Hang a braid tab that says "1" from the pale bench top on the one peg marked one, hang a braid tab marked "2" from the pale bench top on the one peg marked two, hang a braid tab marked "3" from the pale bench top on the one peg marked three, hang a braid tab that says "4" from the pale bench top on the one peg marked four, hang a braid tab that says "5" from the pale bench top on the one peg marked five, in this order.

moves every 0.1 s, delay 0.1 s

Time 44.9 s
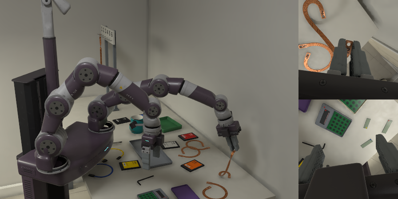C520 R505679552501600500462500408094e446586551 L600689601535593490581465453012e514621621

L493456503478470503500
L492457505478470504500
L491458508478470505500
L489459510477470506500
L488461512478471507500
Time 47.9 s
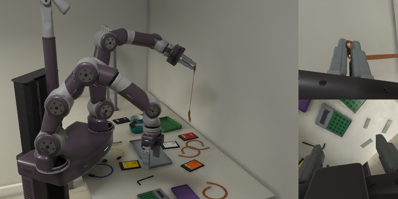C520 R505679552501600500462500408094e446586551 L557610663583547472452588504012e451576641

hold
hold
hold
hold
B497502503
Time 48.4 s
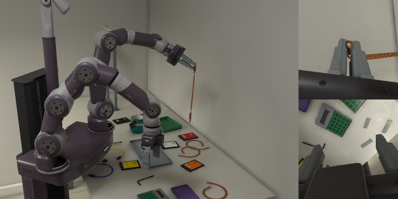C520 R505679552501600500462500408094e446586550 L557611663583547472452588504012e451576641

B491506511
B483510520
B475515529
B467519538
B460523546
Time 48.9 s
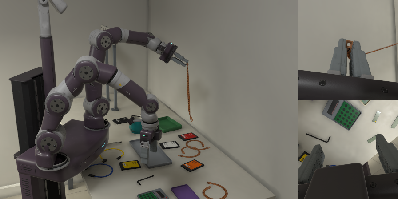C520 R502679566501600500468500405094e443585559 L547610680585547478452588501012e444576650

L498499501 B454526553
B450528559
B445530564
B442532567
B439534569
